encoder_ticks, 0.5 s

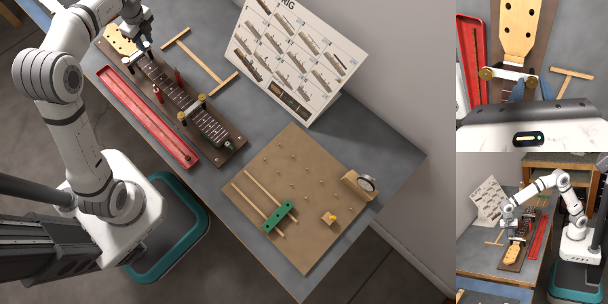R joints -37 22 91 0 67 -70, 494 322 89, 0 0 -100, 96 28 0, 32. Torso joints 355. Camera 251 -362 891, 20 23 -95, 72 -70 -2
1631,2299,3084,2047,2809,1254,32,355

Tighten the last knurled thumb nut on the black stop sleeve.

1631,2300,3084,2047,2809,458,32,355
